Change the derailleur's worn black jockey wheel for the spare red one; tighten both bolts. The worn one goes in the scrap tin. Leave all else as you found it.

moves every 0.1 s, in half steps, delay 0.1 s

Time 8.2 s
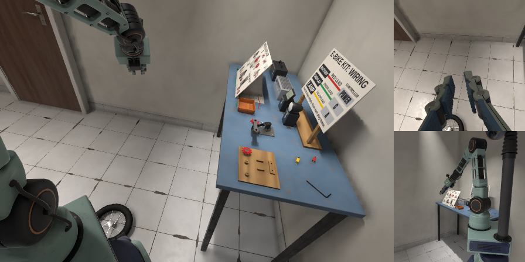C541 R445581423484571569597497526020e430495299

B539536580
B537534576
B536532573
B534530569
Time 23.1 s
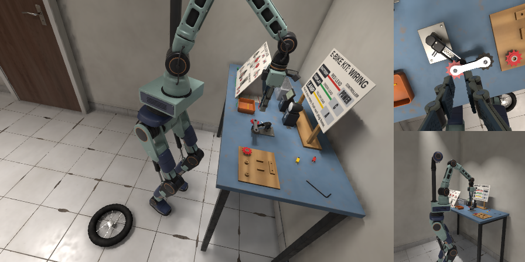C541 R589620440500600500481500402020e519500461

R499522503
R500508500500500500500
hold
hold
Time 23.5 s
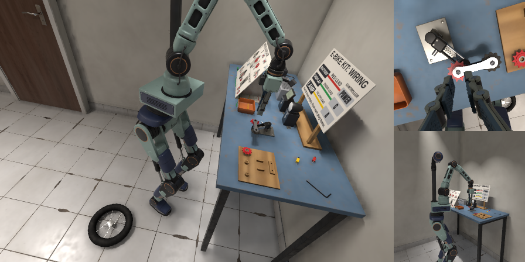C541 R589626441500600500482500402020e523502462

R499520503500498500500
R497542504
R499548503500498500500
R500538504e527514513
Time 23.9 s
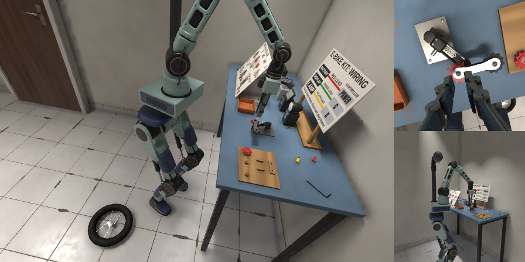C541 R589630442500600500483500401020e526503463

R497528504500498500500e522512518
R499522503e516510514
R500518500e513510509
R500516500e511508508
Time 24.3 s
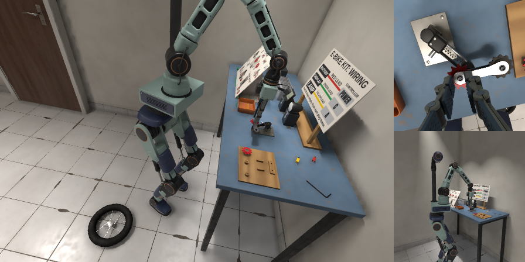C541 R588637442499600500484500401020e531506465

Re507504505
hold
hold
hold
